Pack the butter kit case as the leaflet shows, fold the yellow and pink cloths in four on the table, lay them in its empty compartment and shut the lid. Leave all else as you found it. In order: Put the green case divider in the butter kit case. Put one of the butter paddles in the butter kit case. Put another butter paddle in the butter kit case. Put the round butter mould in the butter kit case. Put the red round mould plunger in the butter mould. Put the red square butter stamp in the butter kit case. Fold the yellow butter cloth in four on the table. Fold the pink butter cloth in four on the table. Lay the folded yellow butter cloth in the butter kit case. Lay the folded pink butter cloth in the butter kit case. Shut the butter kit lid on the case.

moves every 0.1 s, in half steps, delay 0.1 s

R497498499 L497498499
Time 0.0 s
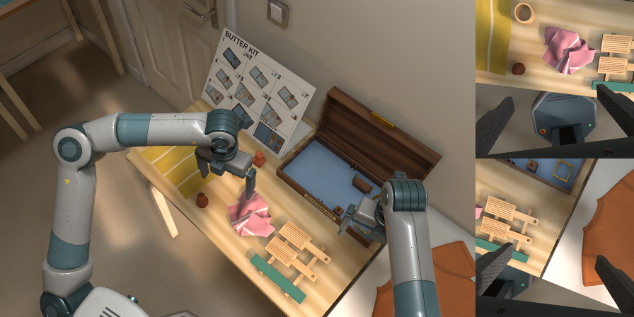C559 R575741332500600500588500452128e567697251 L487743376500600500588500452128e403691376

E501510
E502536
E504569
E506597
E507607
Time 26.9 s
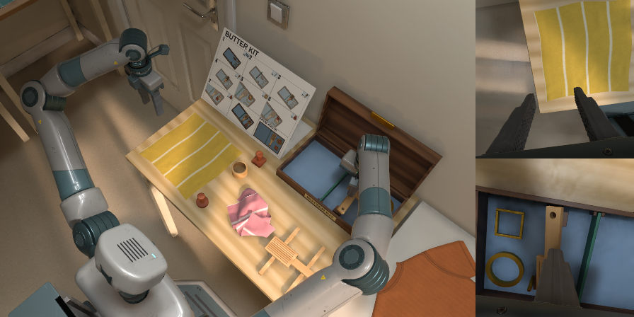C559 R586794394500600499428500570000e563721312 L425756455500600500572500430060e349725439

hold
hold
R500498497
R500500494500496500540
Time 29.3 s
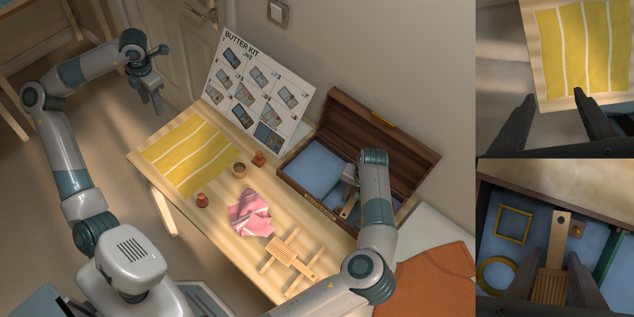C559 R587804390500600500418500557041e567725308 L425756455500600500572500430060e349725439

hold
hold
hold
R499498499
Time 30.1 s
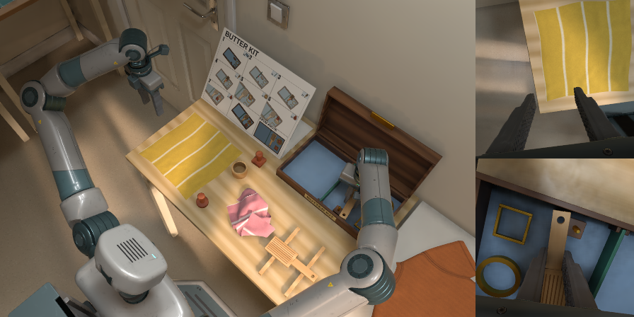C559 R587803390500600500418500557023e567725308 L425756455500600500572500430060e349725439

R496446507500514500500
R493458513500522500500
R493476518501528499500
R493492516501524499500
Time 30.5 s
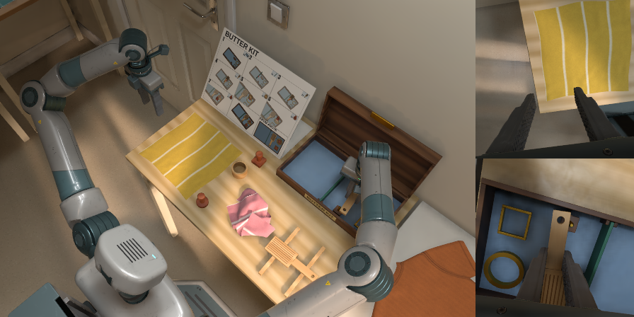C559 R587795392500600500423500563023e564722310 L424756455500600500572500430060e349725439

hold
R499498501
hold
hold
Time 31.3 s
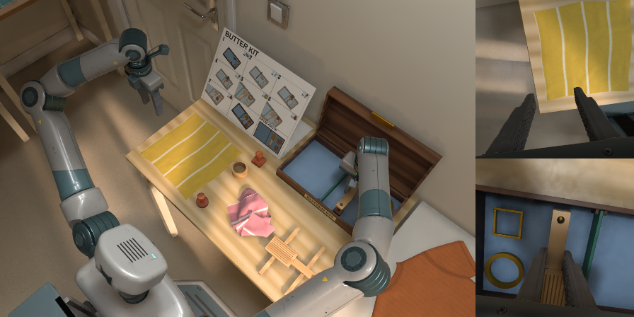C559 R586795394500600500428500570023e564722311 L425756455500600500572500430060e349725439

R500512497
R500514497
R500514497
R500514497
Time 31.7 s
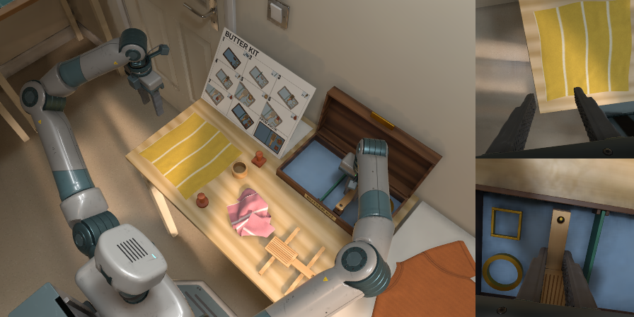C559 R586798394500600500428500570023e564723311 L425756455500600500572500430060e349725439

R500512497
R500512497e499504507
R500512497
R500512497
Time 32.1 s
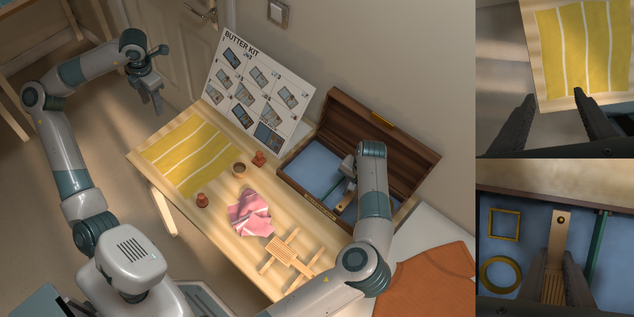C559 R586800394500600500428500570023e565723311 L425756455500600500572500430060e349725439

R499512499
R499514499
R500514497
R500512497
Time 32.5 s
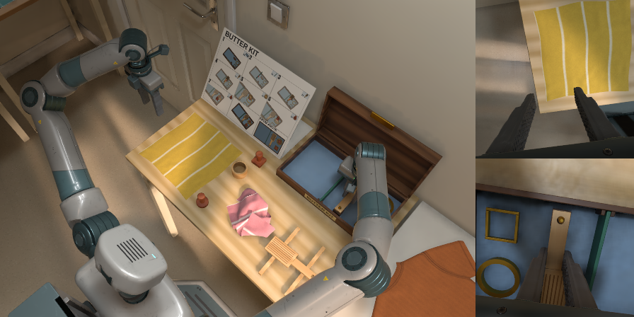C559 R586803394500600500428500570023e565724312 L425756455500600500572500430060e349725439

R500508497
hold
hold
R500498497
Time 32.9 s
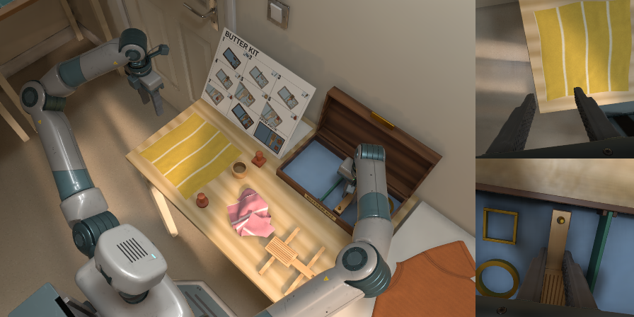C559 R586804394500600500428500570023e565725312 L425756455500600500572500430060e349725439

hold
hold
hold
hold
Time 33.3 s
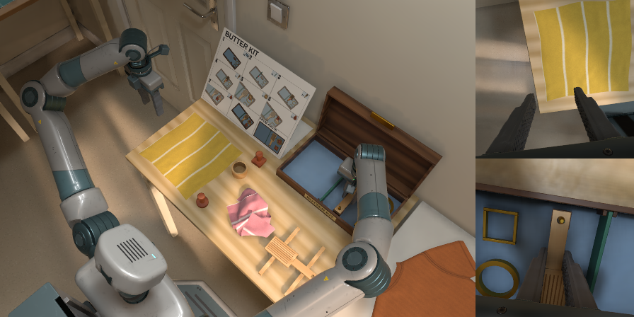C559 R586804394500600500428500570023e565725311 L425756455500600500572500430060e349725439

hold
R500498497500502500518
hold
hold
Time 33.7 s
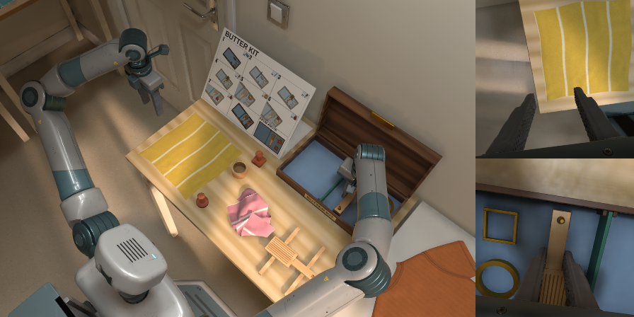C559 R586804394500600500429500570041e565725312 L425756455500600500572500430060e349725439

hold
R500488497
R500468497
R492442489501492499500
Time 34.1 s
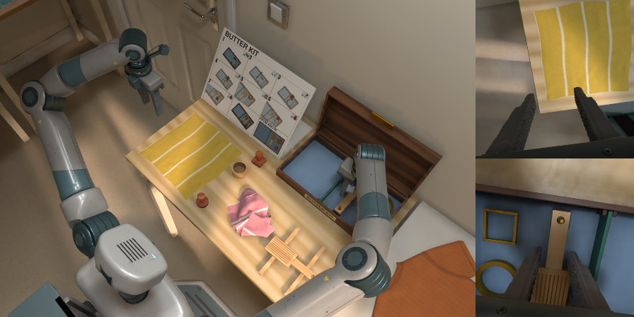C559 R586803394500600500429500570041e565724311 L425756455500600500572500430060e349725439

R476420473501476499500
R455420446500456500500
R435444424500436500500
R421474407499422501500
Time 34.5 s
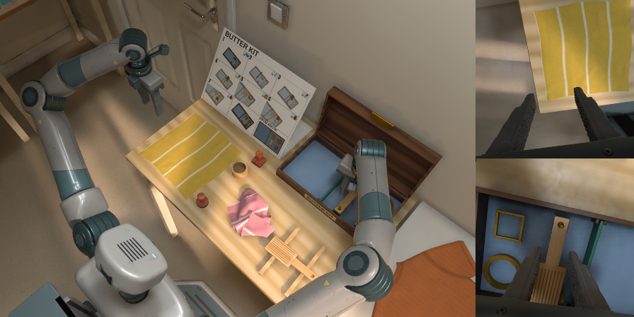C559 R582791389501600501419501559041e565717303 L424756455500600500572500430060e349725439

R415494398499414501500e521482400
R412500395499412501500e520490401
R409502395499412501500e518496405
R408502394499412501500e518504411
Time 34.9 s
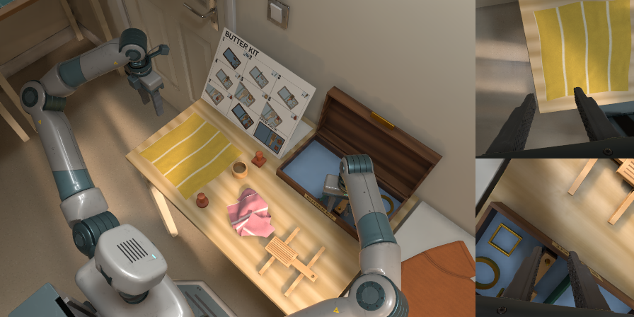C559 R568790373501600501401501514041e568714285 L425756455500600500572499430060e349725439

R409502395497412503500e517510418
R409502395497412503500e514512421
R409504395497412503500e513516425
R412512398499414501500e511520432
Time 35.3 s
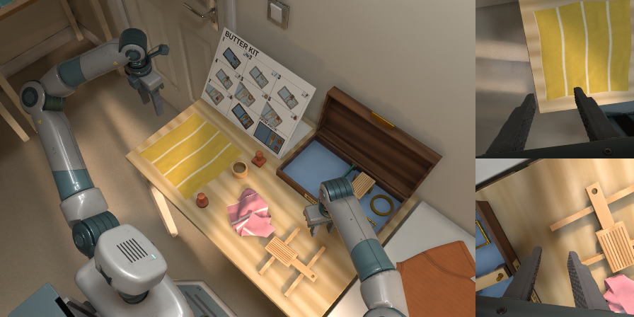C559 R553790356501600501407501464041e571715271 L425756455500600500572500430060e349725440

R419528405499420501500e514526443
R435542424499436501500e516532462
R459554451497460503500e516530484
R479548476497480503500
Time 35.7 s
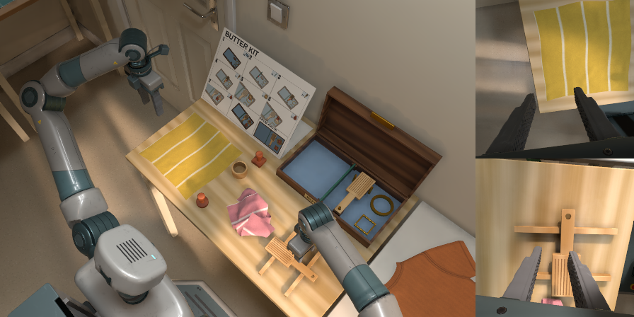C559 R541795341501600501430502428041e573719262 L425756454500600500572500430060e350725440

R493532490
hold
hold
R499498499
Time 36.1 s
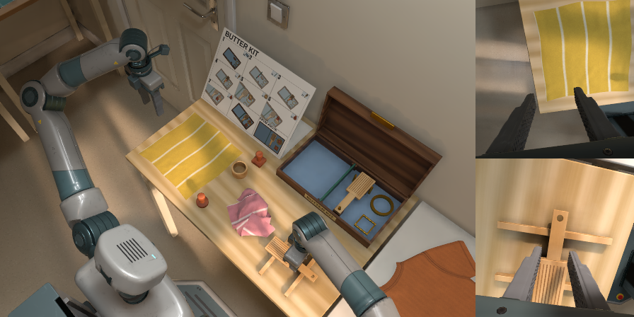C559 R539800339500600500434500425041e574721263 L425756455500600500572500430060e350725440

hold
hold
hold
R500514497
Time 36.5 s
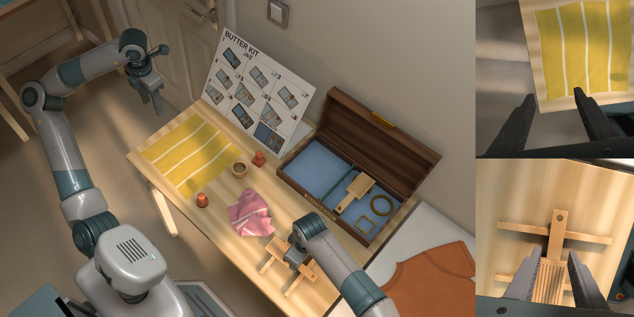C559 R539800339500600500434500425041e574721263 L425756455500600500572500430060e349725440

R501530499500502500500
R501542499
R500540500
R499526499
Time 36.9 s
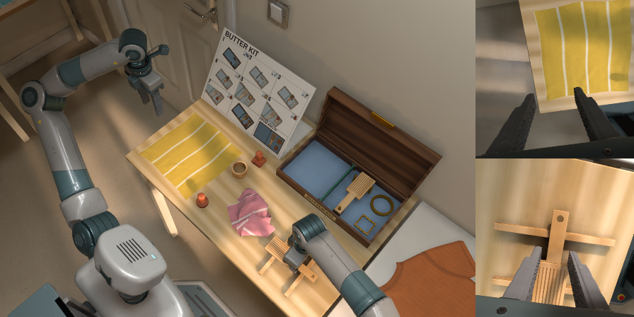C559 R539805339500600500434500425041e575724264 L425756455500600500572500430060e349725440

hold
hold
R500500497
hold
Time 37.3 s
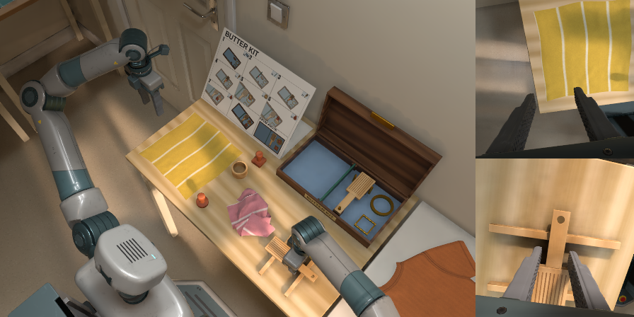C559 R539807340500600500434500425041e576724265 L425756455500600500572500430060e349725440

hold
hold
R499498499500500500460
hold
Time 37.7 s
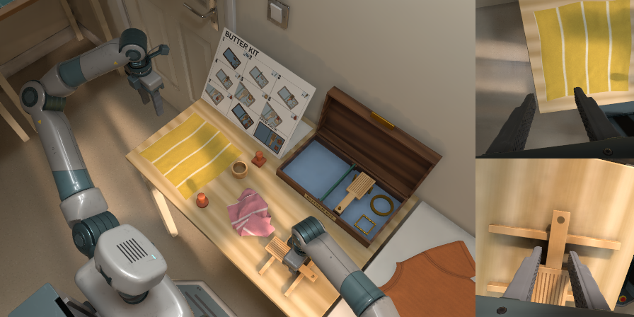C559 R539807339500600500434500425041e576724264 L425756455500600500572500430060e349725440

hold
hold
hold
hold
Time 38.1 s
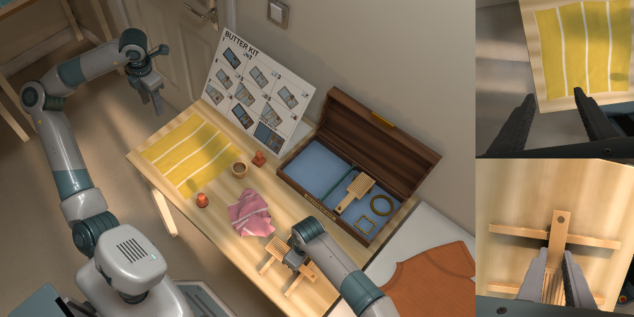C559 R539807340500600500434500425023e576724265 L425756455500600500572500430060e349725440

R500496497
R500476497
R503450500503502500500e489480489
R510416510503510500500e480462489
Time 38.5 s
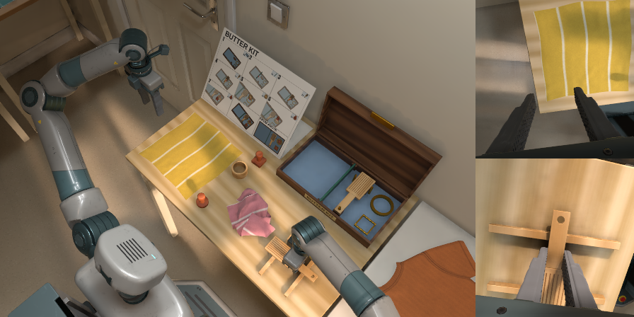C559 R539806339500600500434500425023e575723264 L425756455500600500572500430060e349725440

R521396524500522500500e475450500
R544410549500544500500
R567442575500566500500
R582476593500580500500
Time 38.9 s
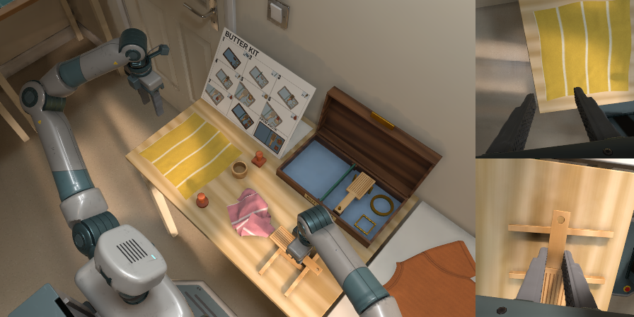C559 R544791345500600500423500437023e571716266 L424756454500600500572500430060e350725439

R588492599500586500500e489484582
R589498600500588497500
R591498599501590496500
R591500599501590496500
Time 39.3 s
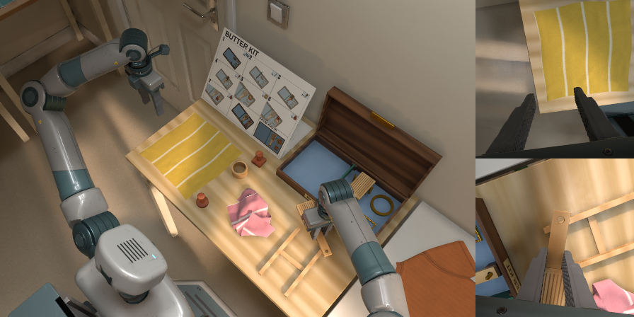C559 R558789361499600499402499481023e569714280 L425756455500600500572500430060e350725440

R591500599503588497500
R589500600503588497500e479508606
R589502600503588497500e475512613
R585504596500584497500
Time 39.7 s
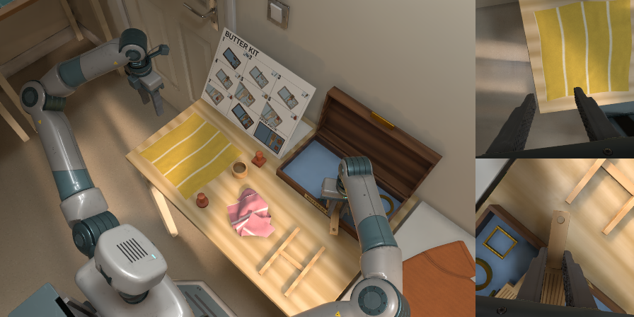C559 R573789378499600499405499532023e566715296 L425756455500600500572500430060e349725439

R578510586500576497500
R558524564501556496500
R535534538503536497500
R517530517
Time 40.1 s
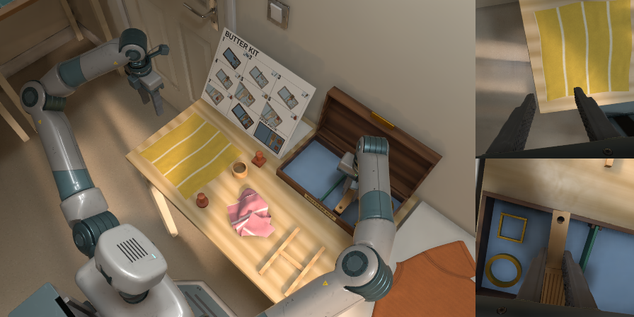C559 R585791392499600499426500567023e563720311 L425756455500600500572500430060e349725439

hold
hold
hold
hold
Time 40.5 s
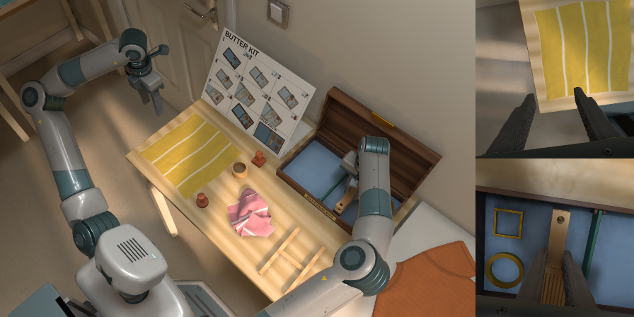C559 R586794394500600500429500570023e563721311 L425756455500600500572500430060e349725439

R500500497
R500502497
R500506497
R500510497
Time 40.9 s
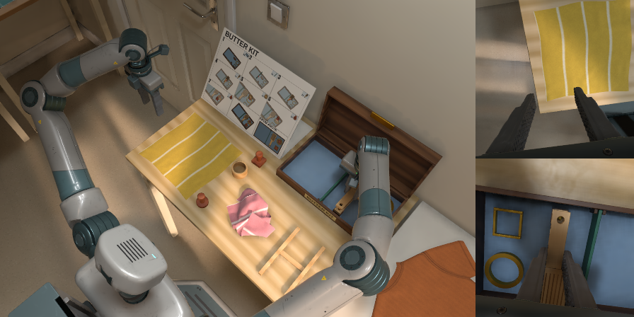C559 R586795394500600500429500570023e563721312 L425756455500600500572500430060e349725439

R500512497
R500512497
R500512497
R500514497
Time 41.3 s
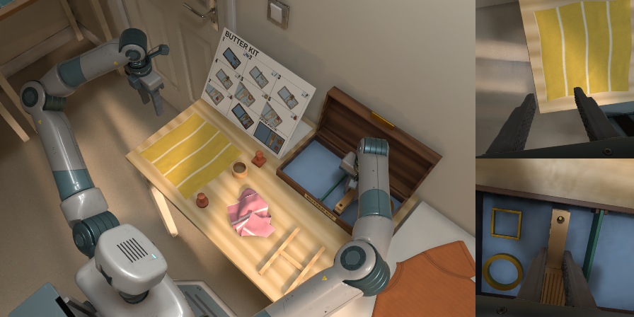C559 R586797394500600500429500570023e564722312 L425756455500600500572500430060e349725439

R500514497
R500514497
R500512497
R500512497
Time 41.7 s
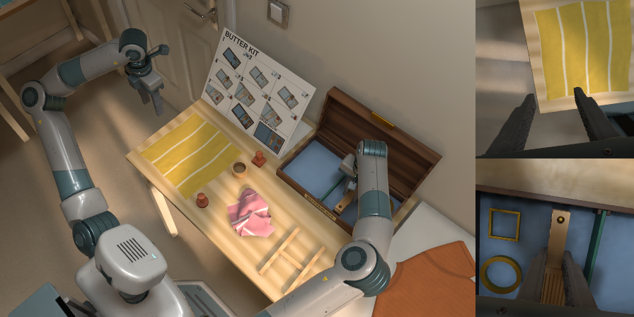C559 R586799394500600500429500570023e564723311 L425756455500600500572500430060e349725439

R500508497
hold
R500498497
hold
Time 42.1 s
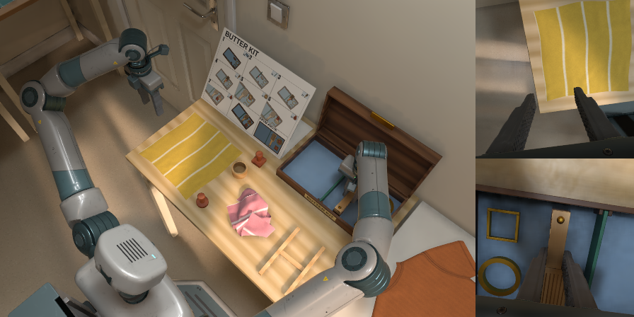C559 R586800394500600500429500570023e565724312 L424756455500600500572500430060e349725439

hold
hold
hold
hold
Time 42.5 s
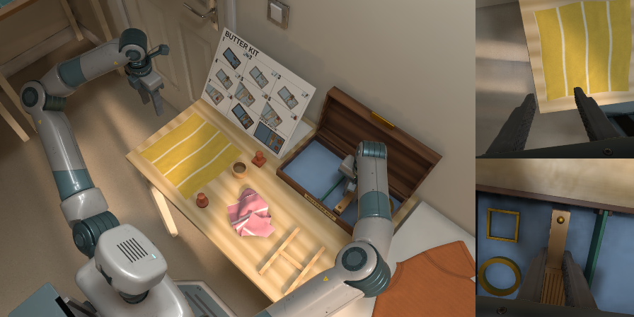C559 R586800394500600500429500570023e565724311 L425756455500600500572500430060e349725439

R500498497500500500540
R500498497500500500540
R500498497500500500536
hold
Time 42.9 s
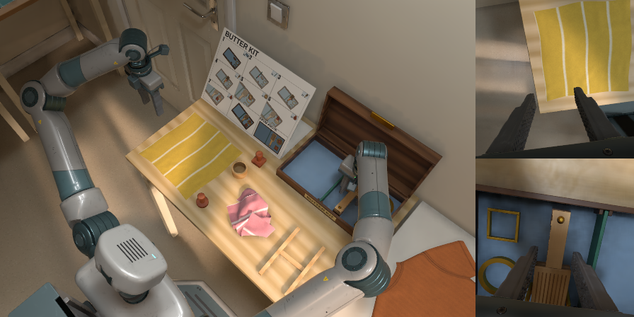C559 R586800394500600500429500570068e565724311 L425756455500600500572500430060e349725439

hold
hold
R499488499
R496466499500498500500
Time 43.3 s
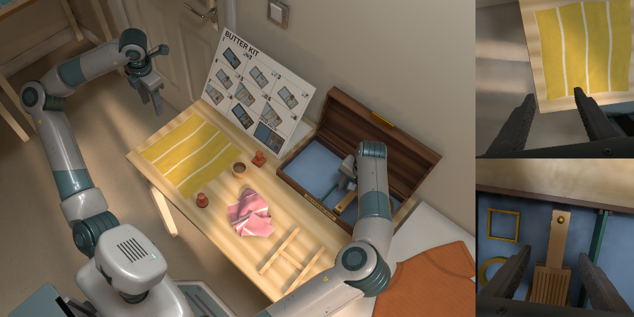C559 R586800394500600500429500570073e565724312 L425756455500600500572500430060e349725439

R483446503500486500500
R460436511500462500500
R435446517500438500500
R417466524501420499500
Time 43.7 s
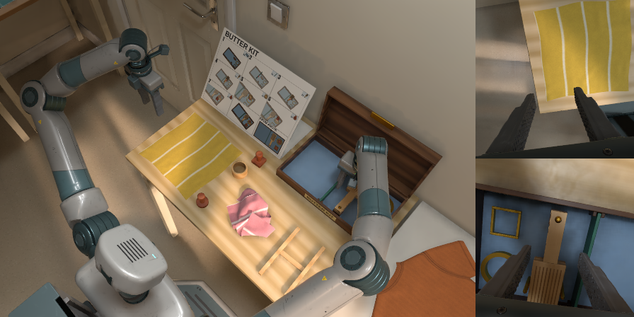C559 R582792395500600500421500561073e562720312 L425756455500600500572500430060e349725439

R410486526500414500500
R408496527500410500500
R408500527500410500500e484502530
R405500527500410500500e483500528
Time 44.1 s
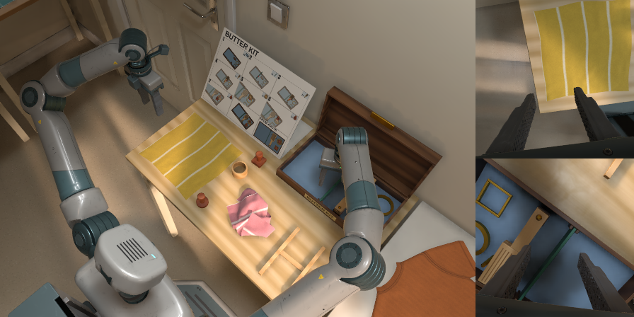C559 R568790400501600500401501516073e560719315 L425756455500600500572500430060e349725439

R405500527500410500500e482502533
R405498527500410500500e484508535
R407500526499410501500e482512538
R407500526500410500500e480512540
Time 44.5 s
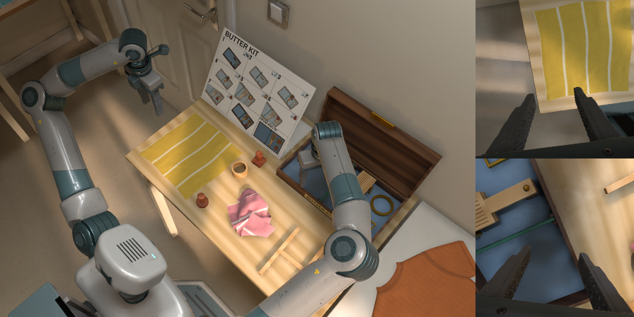C559 R552790405501600500407501464073e557719320 L425756455500600500572500430060e349725439

R407500526499410499500e475510542
R407500528500410497500e472508545
R408500527500410494500
R408500527500410492500
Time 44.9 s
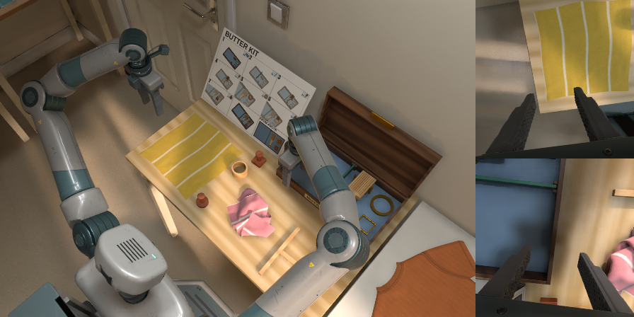C559 R536790409502600500437502422073e553720327 L425756455500600500572500430060e350725439

R410500528499410490500
R410498528499410490500
R410498528499410490500
R410500528501410490500
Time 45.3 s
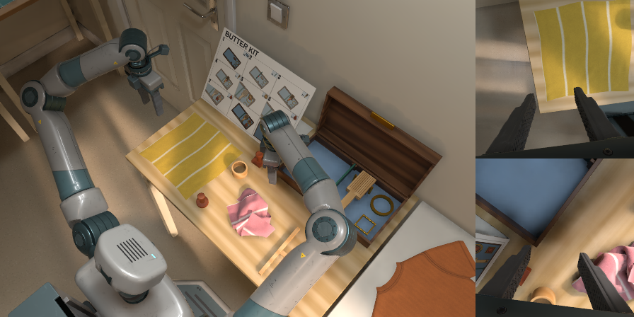C559 R521790414507600502485503401073e546721334 L425756455500600500572500430060e350725439

R407500528501410490500e459504544
R408500530501410490500e456504544
R410504528500412489500
R414512527501416490500
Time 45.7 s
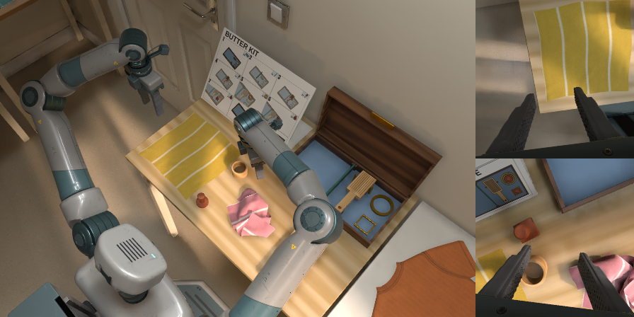C559 R506790419511599507537503407073e539721341 L425756455500600500572500430060e350725439

R426526523500430492500
R451538516500452494500
R472540509500474497500
hold
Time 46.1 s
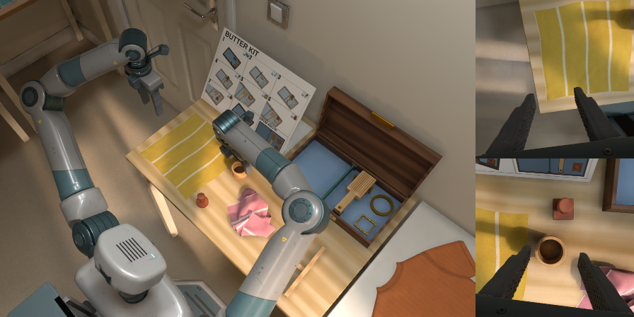C559 R494795423512599512569500428073e535725347 L425756455500600500572500430060e350725439

R497512497
hold
hold
hold
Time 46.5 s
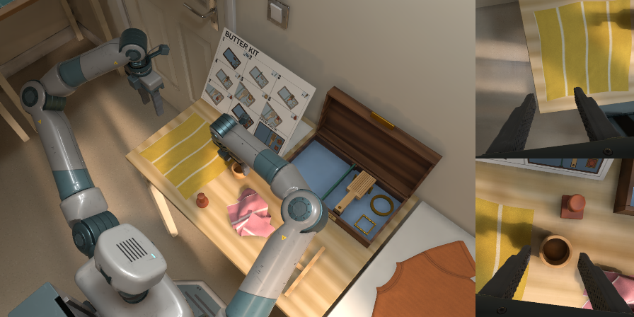C559 R493798423512599512571500430073e536726347 L425756455500600500572500430060e350725439

R501516499
R504532499
R506546500
R506544500
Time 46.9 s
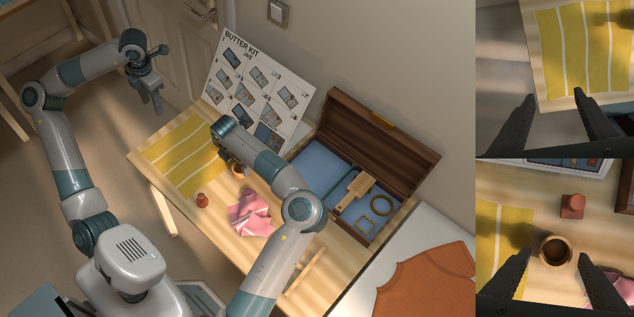C559 R494801424512599512571500429073e536728347 L425756455500600500572500430060e350725439

R506530500
hold
hold
hold
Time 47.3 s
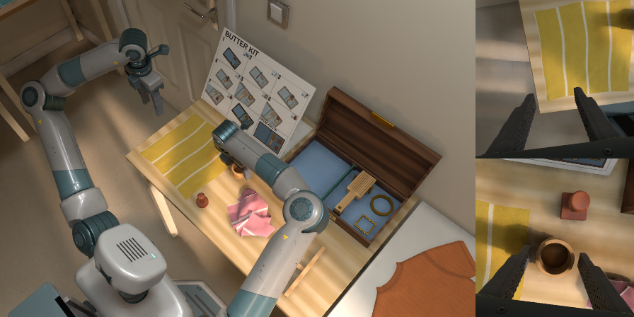C559 R495806424512599512571500429073e537730348 L425756455500600500572500430060e350725439

R500498497501498501460
R499498499500498500460
R500498497500498500460
R499498499501500499490
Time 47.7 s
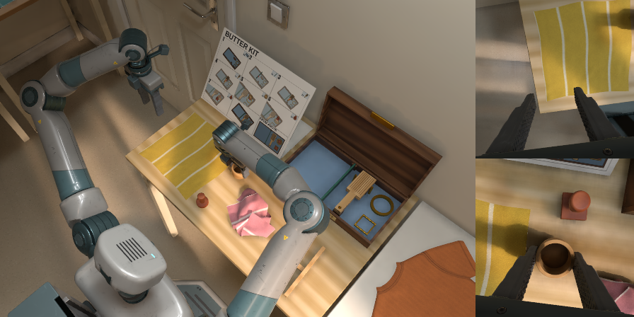C559 R494806424512599512571500430055e537730348 L425756455500600500572500430060e350725439

R500498497501500499490
R500498497500500500490
R500494497500500500500
R500476497
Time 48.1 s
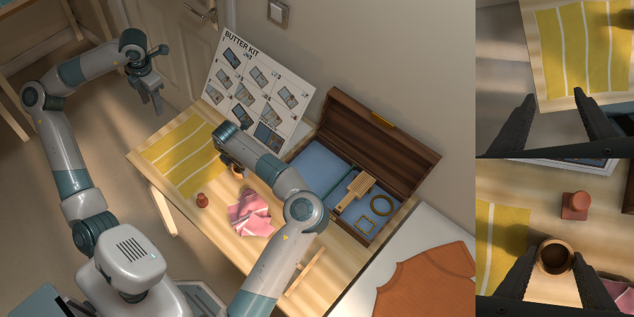C559 R494806424512598512571500430055e537730348 L425756455500600500572500430060e350725439

R500450497
R506414497e489456486
R517390491
R555396482
